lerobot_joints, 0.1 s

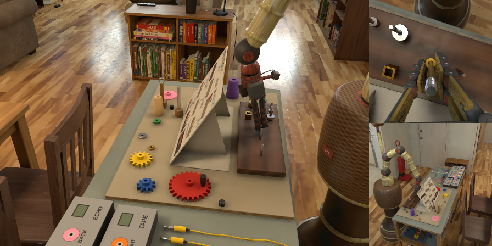R joints 16 15 37 103 -6 40 -11, 414 -127 73, -27 1 -96, 1 100 1, 20. Torso joints 248. Base. Camera 886 885 751, -16 -83 -53, -98 19 0
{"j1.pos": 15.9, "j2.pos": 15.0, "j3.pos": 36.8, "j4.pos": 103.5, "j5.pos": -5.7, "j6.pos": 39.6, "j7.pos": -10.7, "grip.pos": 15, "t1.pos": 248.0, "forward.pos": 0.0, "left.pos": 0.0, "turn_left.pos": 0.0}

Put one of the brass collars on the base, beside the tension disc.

{"j1.pos": 15.9, "j2.pos": 15.8, "j3.pos": 37.5, "j4.pos": 103.2, "j5.pos": -5.8, "j6.pos": 37.9, "j7.pos": -11.2, "grip.pos": 24, "t1.pos": 248.1, "forward.pos": 0.1, "left.pos": -0.1, "turn_left.pos": 0.0}
